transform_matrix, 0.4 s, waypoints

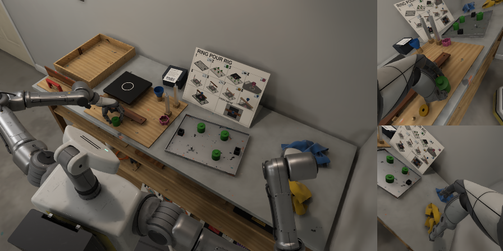R 396 -555 1124, 0 0 -100, 100 0 0, 104, tips 9 -10 133, 26 112 135, 7 113 135, -11 43 72. L 552 279 900, -18 -19 -97, -74 68 0, 36, tips 14 -24 134, 26 -76 136, 7 -77 135, -11 -43 71. Base. Camera -206 -425 2002, 60 23 -77, 35 -94 0
right matrix: 0.000 1.000 -0.002 0.396 1.000 0.000 0.001 -0.555 0.001 -0.002 -1.000 1.124; gripper: 0.104; thumb: 0.009 -0.010 0.133; index: 0.026 0.112 0.135; middle: 0.007 0.113 0.135; ring: -0.011 0.043 0.072
left matrix: -0.653 -0.736 -0.178 0.552 -0.712 0.677 -0.188 0.279 0.259 0.004 -0.966 0.900; gripper: 0.036; thumb: 0.014 -0.024 0.134; index: 0.026 -0.076 0.136; middle: 0.007 -0.077 0.135; ring: -0.011 -0.043 0.071
base: 0.000 0.000 0.000

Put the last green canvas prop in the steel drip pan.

right matrix: 0.000 1.000 -0.002 0.396 1.000 0.000 0.002 -0.555 0.002 -0.002 -1.000 1.124
left matrix: -0.653 -0.736 -0.179 0.552 -0.712 0.677 -0.189 0.279 0.260 0.004 -0.966 0.907; gripper: 0.018; thumb: 0.017 -0.059 0.122; index: 0.024 -0.057 0.130; middle: 0.006 -0.058 0.129; ring: -0.011 -0.043 0.066
